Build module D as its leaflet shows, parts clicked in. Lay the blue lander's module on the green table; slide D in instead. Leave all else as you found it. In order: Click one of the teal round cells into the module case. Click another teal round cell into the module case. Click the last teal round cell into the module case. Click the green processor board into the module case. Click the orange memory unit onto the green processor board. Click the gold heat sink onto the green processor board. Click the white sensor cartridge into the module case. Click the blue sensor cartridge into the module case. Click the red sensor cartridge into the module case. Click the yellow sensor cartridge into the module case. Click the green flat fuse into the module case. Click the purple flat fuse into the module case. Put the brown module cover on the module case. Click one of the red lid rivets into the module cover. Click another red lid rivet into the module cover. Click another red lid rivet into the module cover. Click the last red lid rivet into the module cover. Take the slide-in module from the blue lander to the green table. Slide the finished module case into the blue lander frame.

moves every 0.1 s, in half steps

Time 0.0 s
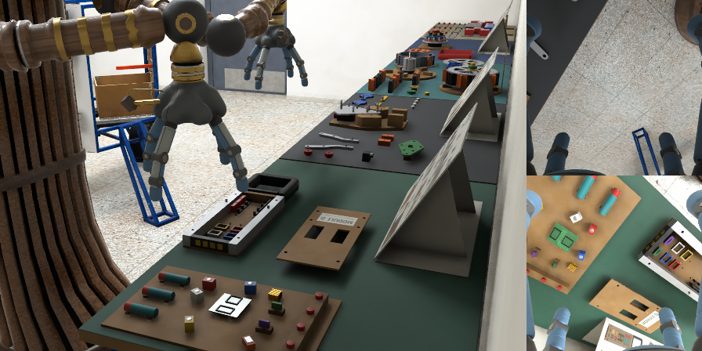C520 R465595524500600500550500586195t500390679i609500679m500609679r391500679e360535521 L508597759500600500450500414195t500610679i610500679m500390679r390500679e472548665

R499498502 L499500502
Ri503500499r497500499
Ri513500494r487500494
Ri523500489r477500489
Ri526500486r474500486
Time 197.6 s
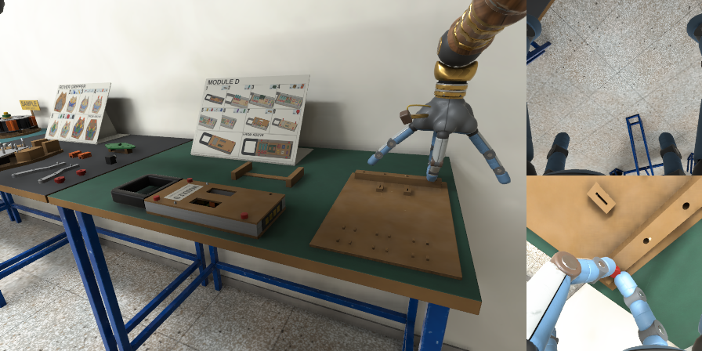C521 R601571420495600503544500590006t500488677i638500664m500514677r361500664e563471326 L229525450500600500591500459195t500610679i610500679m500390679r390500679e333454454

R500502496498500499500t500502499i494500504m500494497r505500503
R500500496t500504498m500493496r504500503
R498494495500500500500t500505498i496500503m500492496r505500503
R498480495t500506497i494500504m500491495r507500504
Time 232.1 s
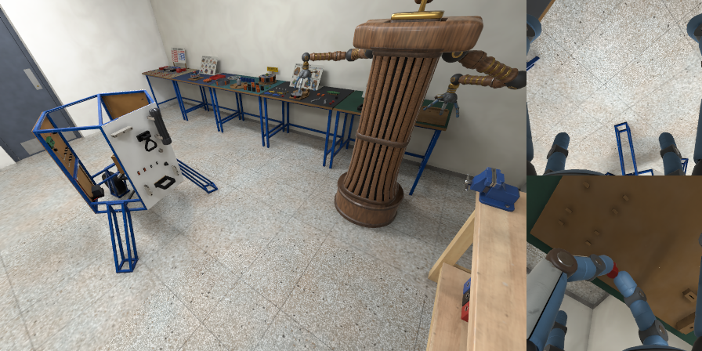C537 R876713724500600501566500575008t500485677i629500671m501512675r384500677e894620622 L593675842500600500581500442195t500610679i610500679m500390679r390500679e695604825

R498498499t500503498m499496498r501500500
Rt500502499m499498499r500500499
Ri497500502r498500499
Ri495500503
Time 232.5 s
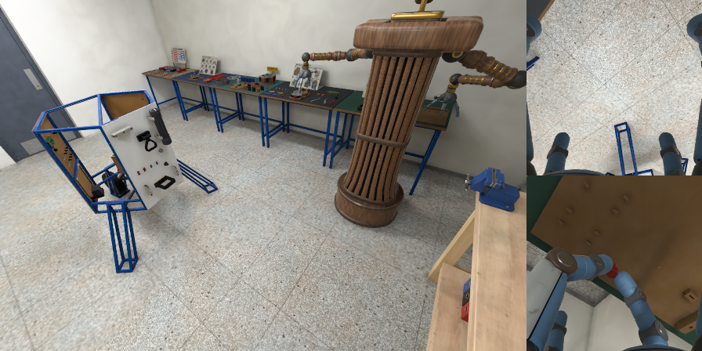C537 R876713724500600500566500575010t500484677i627500672m500513676r384500677e894620624 L593675842500600500581500442195t500610679i610500679m500390679r390500679e695604825

Rr497500499
Ri499500500m500496498
R499500496i499500500
Ri499500500
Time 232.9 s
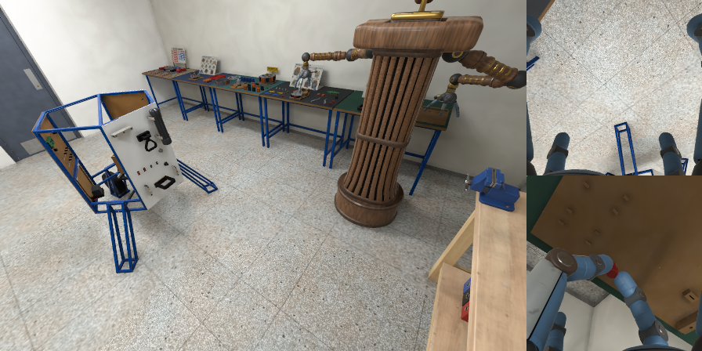C537 R876713724500600500566500575010t500484677i623500674m500513676r382500676e894620623 L593675842500600500581500442195t500610679i610500679m500390679r390500679e695604825

Ri497500501
R501500498i496500502
hold
R498498499
R487494506
R473490516498500499500
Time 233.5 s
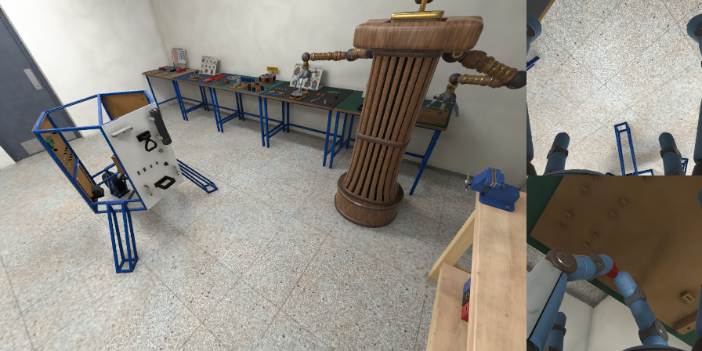C537 R874712725500600500566500575010t500484677i619500676m500513676r382500676e894620624 L593675842500600500581500442195t500610679i610500679m500390679r390500679e695604825

R453492535496498499500
R435496550496498499500e506514582
R422498558496496499500
R419498560497496497500t500504498i499500500
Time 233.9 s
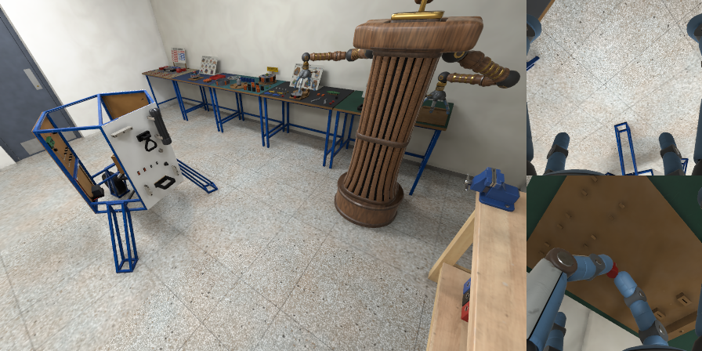C537 R861712735501600497564501577010t500484677i619500676m500513676r382500676e895624640 L593675842500600500581500442195t500610679i610500679m500390679r390500679e695604825

R419500560497498497500t500503498r501500500
R417500559496498499500t500504498i498500501m500495497e484520606
R417500559496496499500t500505497m500493496e479516609
R419500562497496497500t500506497i498500501m500491495r501500501e471518606
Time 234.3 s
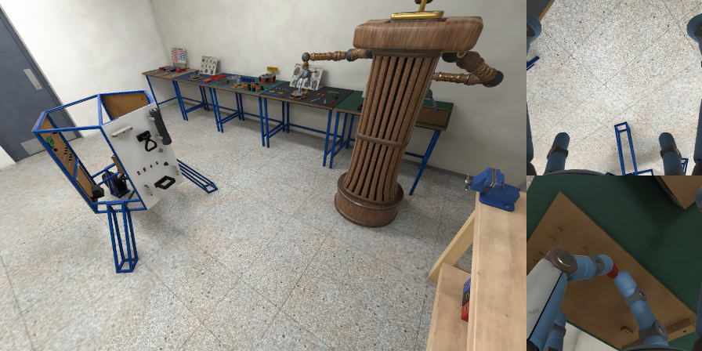C537 R841712751504600493562503578009t500484677i617500677m501513676r383500676e892629663 L592675842500600500581500442195t500610679i610500679m500390679r390500679e695604825

R419500560497496497500t500505497m500493496e464518604
R419502560t500506497m500492495e458516602
R422504556498498499500t500505498i499500500m500494497r501500500e457514593
R431504551t500504499m500495498r501500500e456512582
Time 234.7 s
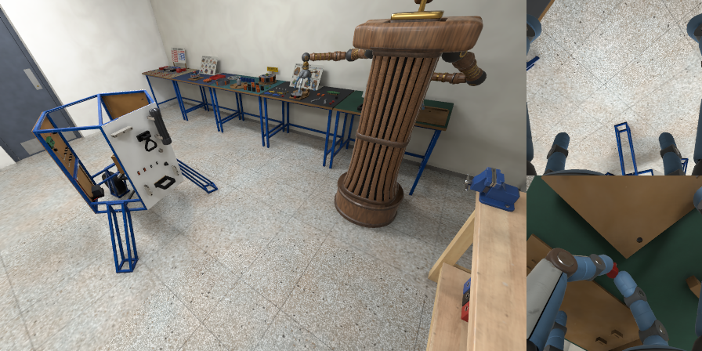C537 R825713763506599490561504579009t500484677i616500677m501513675r384500677e883632686 L592675842500600500581500442195t500610679i610500679m500390679r390500679e695604825

R448506537t500503499m500497499
R465504522t500504498m500495497
R484502510t500503498m499496498
R495500503i502500500m499495498r498500499
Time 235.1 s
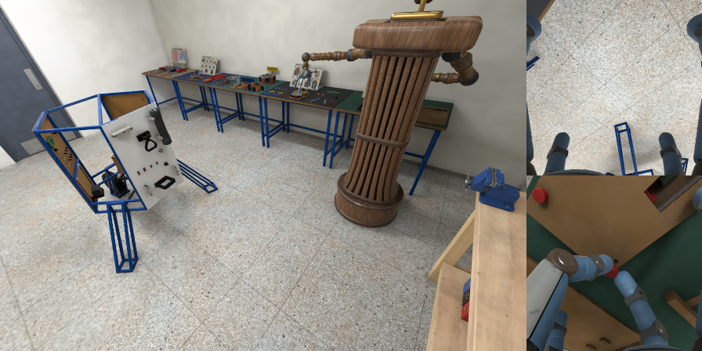C537 R816714769506599490561504579009t500484678i615500677m501513676r385500677e877634694 L593675842500600500581500442195t500610679i610500679m500390679r390500679e695604825

Ri502500499
Ri502500499r498500499
hold
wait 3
R501498496
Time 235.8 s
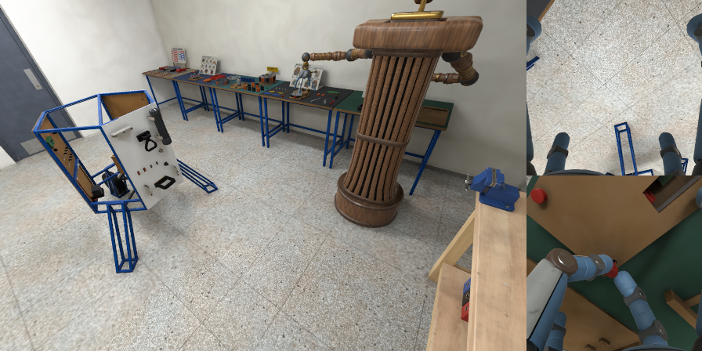C537 R816714770505599491561504579009t500484678i618500676m501513677r383500676e877634694 L592675842500600500581500442195t500610679i610500679m500390679r390500679e695604825

hold
hold
R501498498
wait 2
R501502498501498498500
R501506498
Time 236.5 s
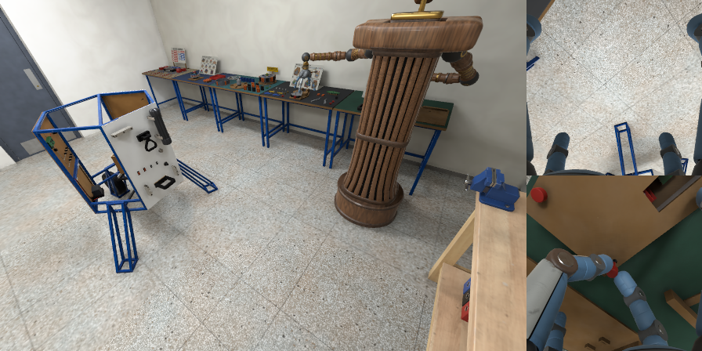C537 R816714770506599491560504580009t500484678i618500676m501513677r383500676e877634695 L592675842500600500581500442195t500610679i610500679m500390679r390500679e695604825

R501506498
R501506498
hold
hold
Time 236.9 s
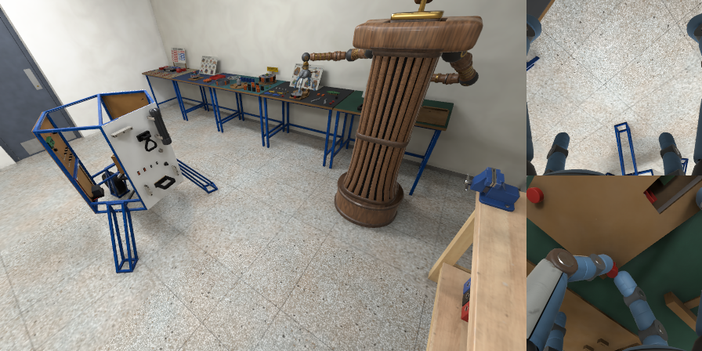C537 R816715770506599491560504580009t500484678i618500676m501513677r383500676e877634695 L592675842500600500581500442195t500610679i610500679m500390679r390500679e695604825

Rt500505498m500493496
Rt500506497i499500501m500491495
R501500496m500491494r501500501
R501502496t500507497i498500501
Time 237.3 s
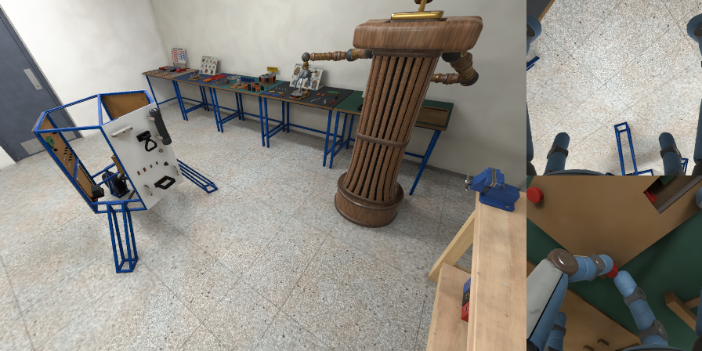C537 R816715770506599491560503580009t500484678i618500676m501513676r383500676e877634694 L592675842500600500581500442195t500610679i610500679m500390679r390500679e695604825

R501504496503500503500m500491495
R501504496503500505500t500507496
R504506495503500503500r501500500
R504506495503500503500t500507496
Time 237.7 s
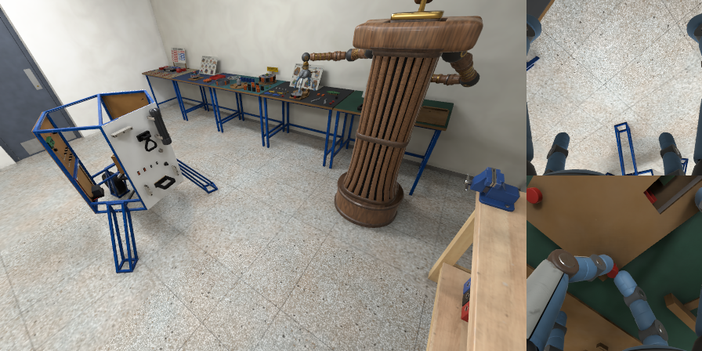C537 R817716770503600493560503580008t500485678i617500676m501513676r384500677e877636692 L592675842500600500581500442195t500610679i610500679m500390679r390500679e695604825

R501504496503500503500
Rt500508496m499489494
Rt500507497m499491495
R501500496
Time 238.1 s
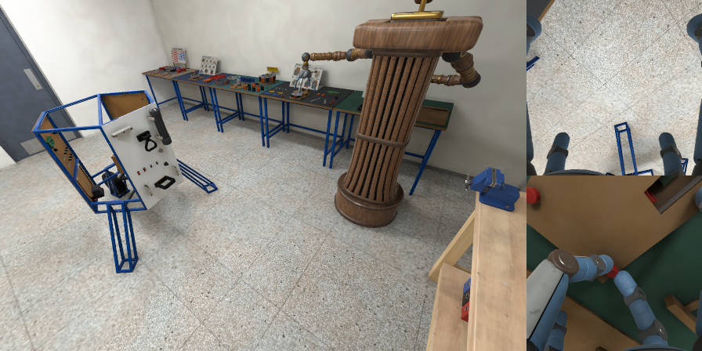C537 R817717769502600495560503580008t500485678i617500676m501512676r385500677e878636690 L592675842500600500581500442195t500610679i610500679m500390679r390500679e695604825

Rt500507496
R501500498500500500500t500505497m500493496
Rt500502499i499500500m500498499
Rt500499500i500499500m500501500
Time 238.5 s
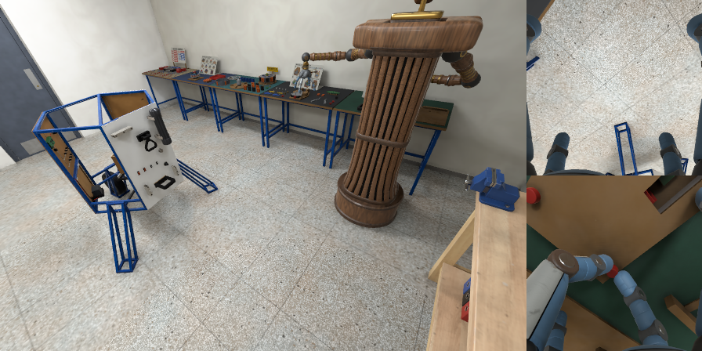C537 R817717769501600495560503580008t500484678i617500676m501512676r385500677e878637689 L592675842500600500581500442195t500610679i610500679m500390679r390500679e695604825

Rt500499500i501500500m500501500
Rt500498500i500500501m500502500
Rt500498500i499500500m500502500
Rt500498500
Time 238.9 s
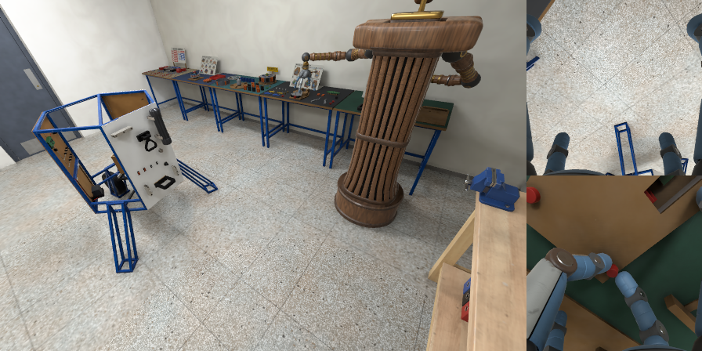C537 R817717769501600495560503580013t500482679i618500676m501515677r385500677e878636690 L593675842500600500581500442195t500610679i610500679m500390679r390500679e695604825

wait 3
Ri499501501
hold
hold
R501490496502500501500
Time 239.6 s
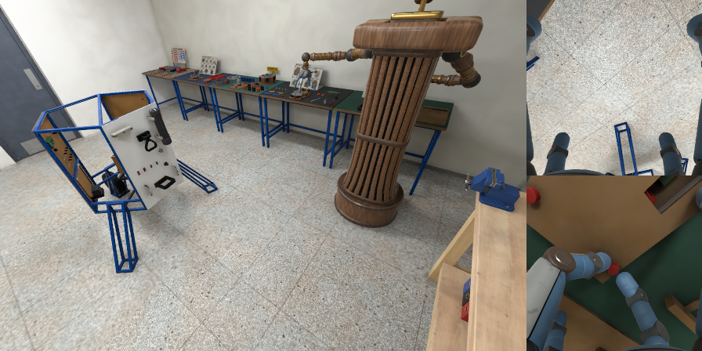C537 R817717769501600495560503580015t500481679i617500676m501516677r385500677e878636690 L592675842500600500581500442195t500610679i610500679m500390679r390500679e695604825

R501482496504502501500t500502500i528500482m499501502r469500480e508492496
R500482494506502502500t500505500m499499502
R498490493508500503500
R498496493t500505500i508500493m500496500
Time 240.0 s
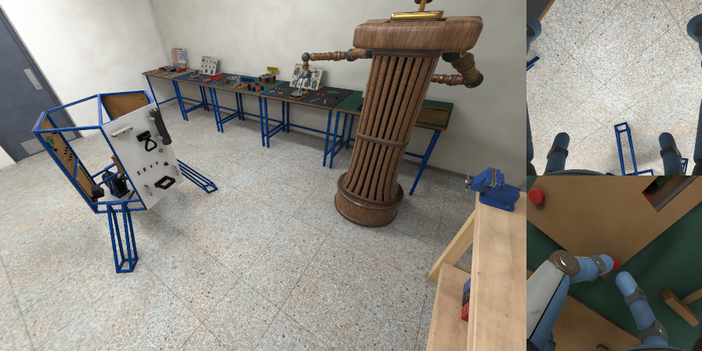C537 R816714769500600499561501579011t500485679i644500659m500516679r355500658e880636687 L593675842500600500581500442195t500610679i610500679m500390679r390500679e695604825

Rt500505500m500495500r498500498
R501500498m500495500
R501502498t500505500m500495500
R501506498t500505500m500495500
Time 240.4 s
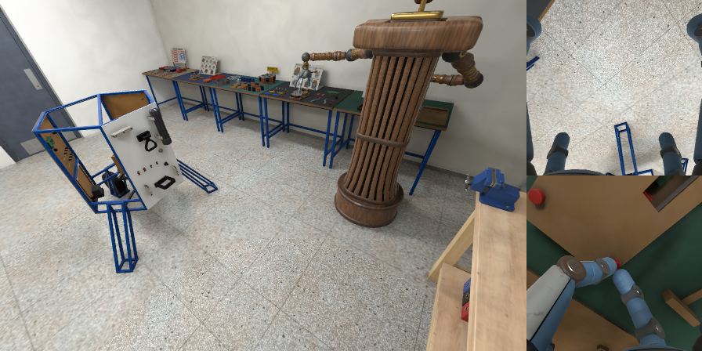C537 R817715769500600499561501579000t500491679i646500657m500510679r354500657e880636686 L592675842500600500581500442195t500610679i610500679m500390679r390500679e695604825

R501512498t500501500m500498499
R501516498t500504497i497500502m500493496r503500503
R499518496t500508496i493500506m500488494r506500505
R499516496t500509495i492500506m500486493r508500506
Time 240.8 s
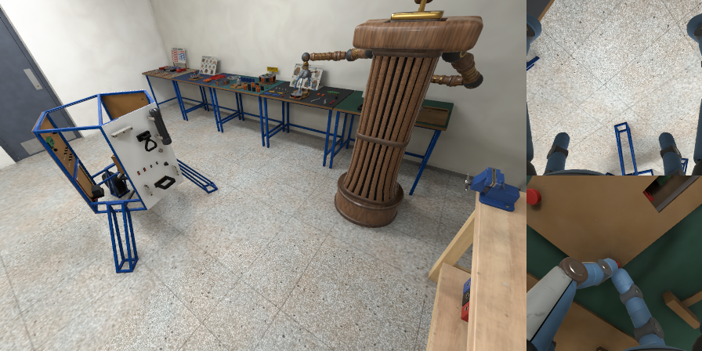C537 R817716769500600500561500579000t500492679i642500661m500508679r358500661e879637686 L592675842500600500581500442195t500610679i610500679m500390679r390500679e695604825

Ri492500506r508500506
Ri492500506r508500506
Ri492500505r508500505
R500514494i492500505r508500505
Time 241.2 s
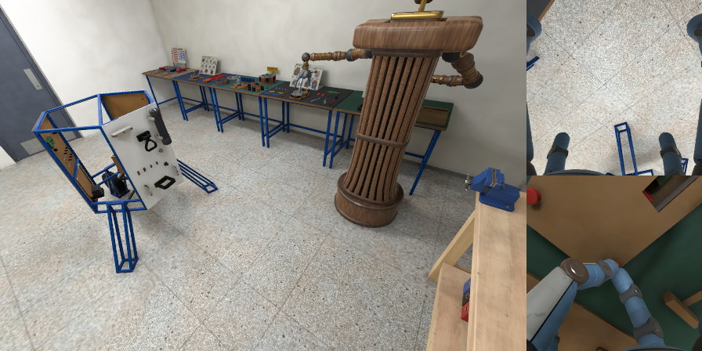C537 R817716769500600500561500579000t500493678i633500667m500508679r367500667e879637686 L592675842500600500581500442195t500610679i610500679m500390679r390500679e695604825

R500500494i492500505r508500505 L494494498501502503500
R500482494i492500505r508500504 L487494500500504506500
R503458486i492500505r507500504e515480501 L483492501499506508500
R508442477500498500500i491500504r507500504e521472494 L478490501501510511500
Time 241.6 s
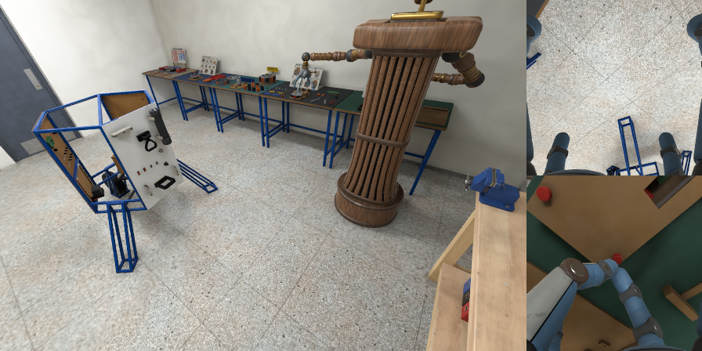C537 R817710767500600500561500580000t500493678i622500674m500507679r377500673e881635685 L589674843495600500579504439195t500610679i610500679m500390679r390500679e695605825

R512454470500488500500i492500504e521474486 L472490501502512513500
R516474465500478500500r505500503e523474482 L467490504501512515500
R519486462500470500500r505500503 L465490505501512517500
R520488458498466499500r504500502 L465488505501514517500
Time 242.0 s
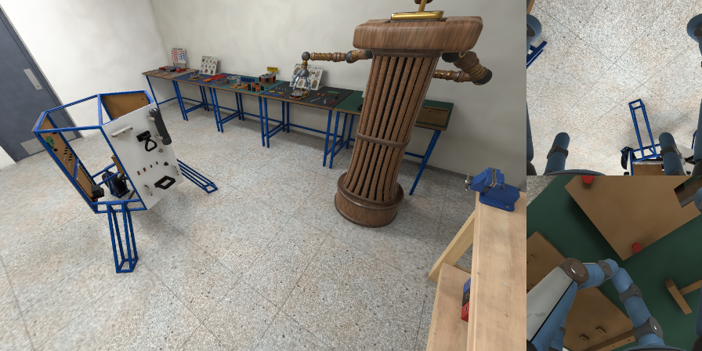C537 R820704761500600501548499588000t500493678i616500677m500507679r382500676e887629680 L582673844485599501573511432195t500610679i610500679m500390679r390500679e695608824

R522490453498466499500 L464488507503514518500
R526492447500466500500t500502499i498500501m500496498r502500501 L465490505502514520500
R525494445499466502500i505500497m500497498r494500497 L463490504500514519500
R526494446497466501500t500501499i510500495r490500495 L463488504501514517500e502514494
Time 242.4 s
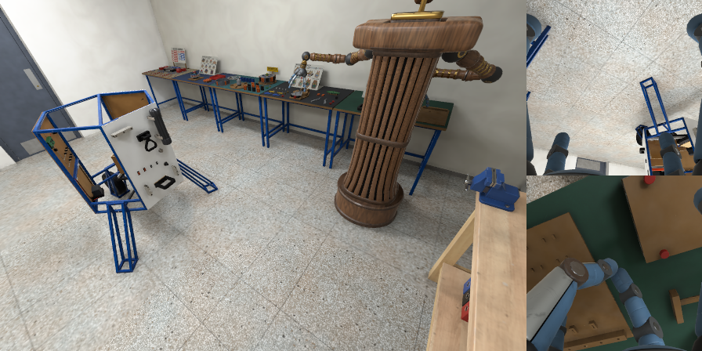C537 R826703749500600500519500598000t500492679i617500676m500508679r382500676e893623670 L572670846471596504561521424195t500610679i610500679m500390679r390500679e694612823

R525494445498466499500t500502498i512500494r488500494 L465488505503514518500e504514495
R525492445500466500500i510500495r491500495 L468490506503512518500e504518495
R523494449500468500500i506500496r494500496e522462459 L473492504501510515500e502518494
R524494453498472499500i504500498m500497498r496500498 L477492501500510513500e502514494
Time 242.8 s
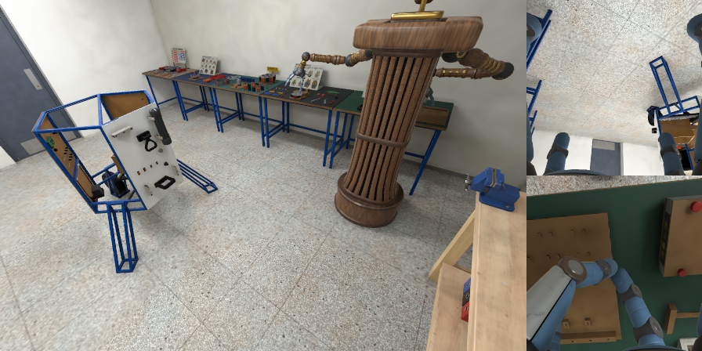C537 R831701737500600501493499600000t500491678i629500670m500508679r371500670e898615660 L565668848461592507551528419195t500610679i610500679m500390679r390500679e694615822

R518496464497478501500i503500498r497500498 L481494500501508509500
R511498474499486502500 L487496500502506507500
R505498485500494500500t500502499 L492496499
hold
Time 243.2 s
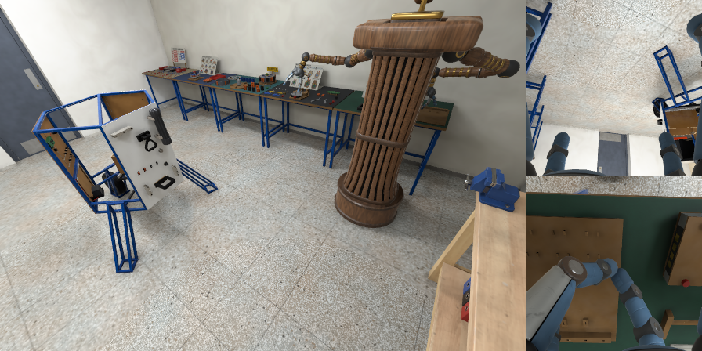C537 R834701733500600500484500599000t500492678i631500669m500508678r369500669e900611654 L562668849457590509547531417195t500610679i610500679m500390679r390500679e693616821

hold
hold
L503498491500494500500
L503498484500488500500
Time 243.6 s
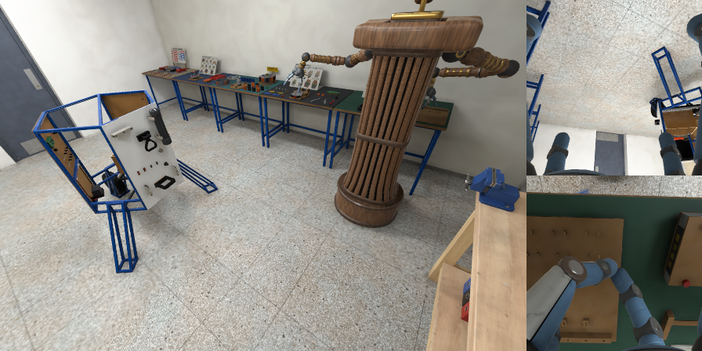C537 R834701733500600500484500599000t500491678i631500669m500508678r369500669e900611655 L562668848457590508549531419195t500610679i610500679m500390679r390500679e693616821

L503498478500480500500
L505498472500474500500
L505498466500470500500
L506498464500468500500
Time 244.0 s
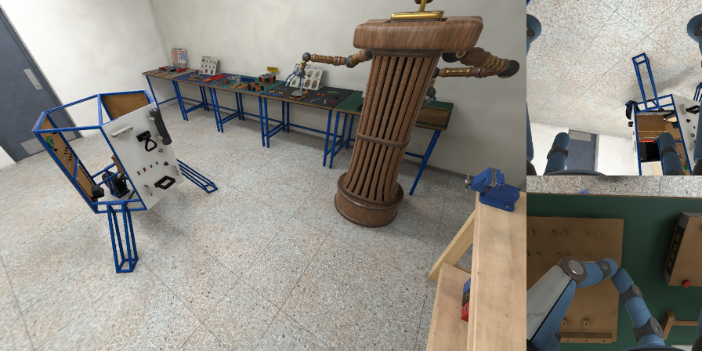C537 R834701733500600500484500599000t500491678i631500669m500508678r369500669e900611655 L563668841456590499565531431195t500610679i610500679m500390679r390500679e695617821

L506498464500466500500e506496502
L505496466500466500500e503494503
L505496466500466500500e500500500
L504498463498468499500e498500499
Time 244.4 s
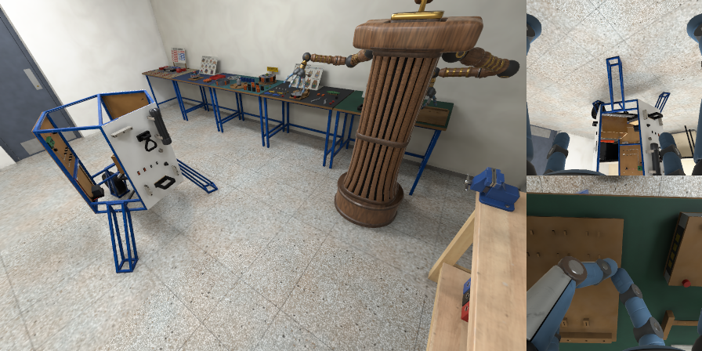C537 R834701733500600500484500599000t500491678i631500669m500508678r369500669e900611655 L564668835457590490579531448195t500610679i610500679m500390679r390500679e695616821

L503500465498470499500e496496501
L504498470500472500500
L504498476500478500500
L502498482500486500500
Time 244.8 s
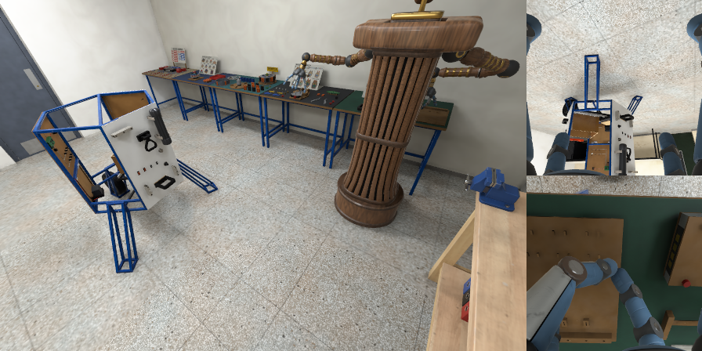C537 R834701733500600500484500599000t500491678i631500669m500508678r369500669e900611655 L565668828461590481588531465195t500610679i610500679m500390679r390500679e694616822

L501498490500492500500
hold
hold
hold
B498502502
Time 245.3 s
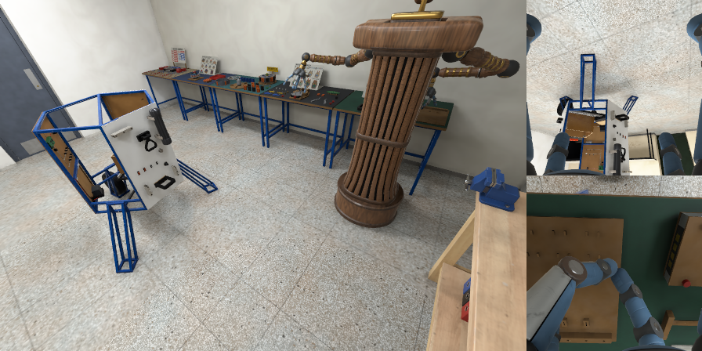C537 R834701733500600500484500599000t500491678i631500669m500508678r369500669e900611655 L565668827461590479590531468195t500610679i610500679m500390679r390500679e694616821

B491507507
B482513515
B473520522
B465527529
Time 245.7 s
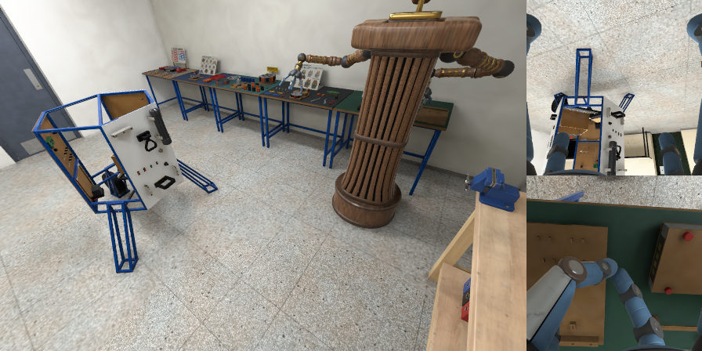C537 R823701734499600500480500598000t500491678i631500669m500508678r369500669e892611659 L551667817462589477591532472195t500610679i610500679m500390679r390500679e678616817

B459532534
B454534538
B451536541
B449537542
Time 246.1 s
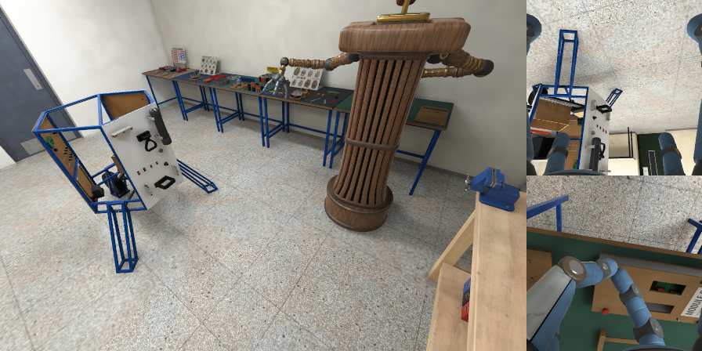C537 R789701736500600500468500595000t500491678i631500669m500508678r369500669e867611669 L509668787465590473593531483195t500610679i610500679m500390679r390500679e637616801

B450537541
B452535540
B456532537
B462529532
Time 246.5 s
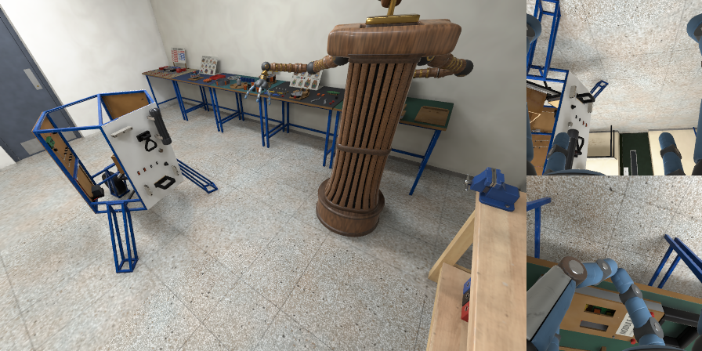C537 R755701733500600500457500590000t500491678i631500669m500508678r369500669e841611677 L471668749469590469595531495195t500610679i610500679m500390679r390500679e596616780

B470524525
B478517519
B487509511
B495504505
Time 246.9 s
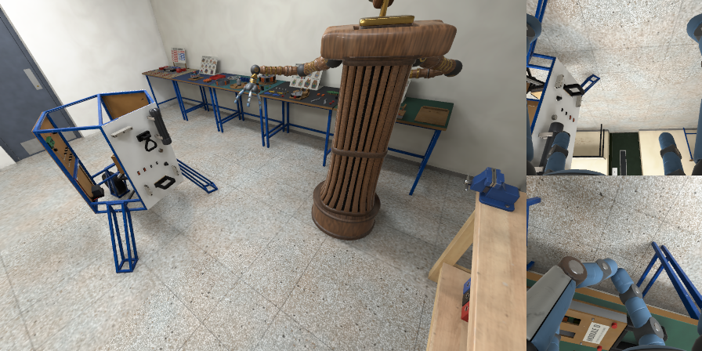C537 R738701731501600500452500588000t500491678i631500669m500508678r369500669e827611679 L454668729471590468595531500195t500610679i610500679m500390679r390500679e577616767

B496507506
B491516512
B484526519
B478535527
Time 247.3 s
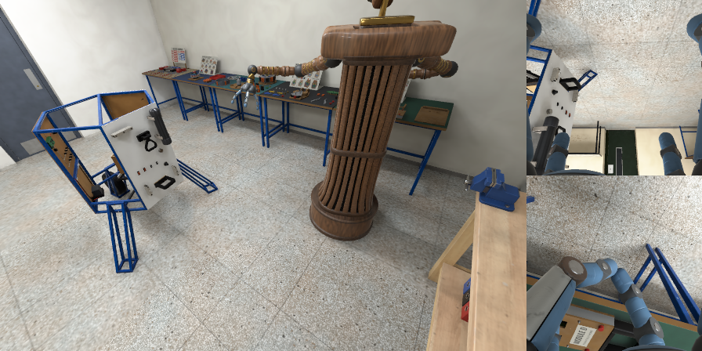C537 R729702732499600500449500586000t500491678i631500669m500508678r369500669e818611683 L445667720471589466595532504195t500610679i610500679m500390679r390500679e565616762

B472542533
L496504494501500498500 B468547537
L503498499 B466551539
B465552541
